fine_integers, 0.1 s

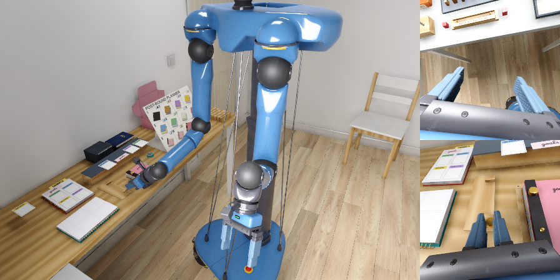R 503 -272 46, 43 -69 -58, -85 -53 0, 17. L 445 457 244, 38 25 -89, 10 -97 -23, 94. Base. Camera 793 841 919, -49 -70 -51, -81 59 -4
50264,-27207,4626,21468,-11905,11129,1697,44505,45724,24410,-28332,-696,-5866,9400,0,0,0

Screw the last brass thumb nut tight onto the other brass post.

46878,-28696,6298,23648,-9082,12249,0,44416,45676,24505,-28321,-697,-5884,9400,-5,-6,0
